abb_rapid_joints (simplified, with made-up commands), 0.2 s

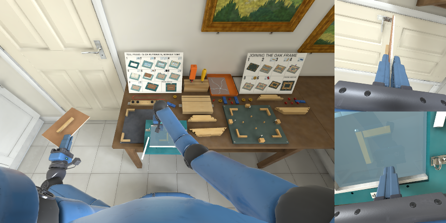R joints -28 31 54 0 -86 28, 551 35 30, 0 0 -100, 0 100 0, 0. L joints 67 -10 96 92 -62 -4, 414 502 179, 100 9 -1, -1 -1 -100, 10. Torso joints 711. Base. Head 0 55. Camera 103 0 856, 57 0 -82, 0 -100 0
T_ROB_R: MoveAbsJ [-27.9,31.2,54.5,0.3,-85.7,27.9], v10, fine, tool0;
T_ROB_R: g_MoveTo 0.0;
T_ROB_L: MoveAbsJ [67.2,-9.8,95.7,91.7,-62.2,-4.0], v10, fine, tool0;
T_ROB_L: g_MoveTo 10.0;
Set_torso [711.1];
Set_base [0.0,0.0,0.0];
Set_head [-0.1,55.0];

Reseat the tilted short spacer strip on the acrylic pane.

T_ROB_R: MoveAbsJ [-27.8,31.9,53.4,0.2,-85.1,27.8], v30, fine, tool0;
T_ROB_L: MoveAbsJ [67.2,-9.8,95.6,92.0,-62.3,-4.3], v10, fine, tool0;
T_ROB_L: g_MoveTo 0.0;
Set_base [-0.1,0.1,0.0];
Set_head [-0.2,55.0];
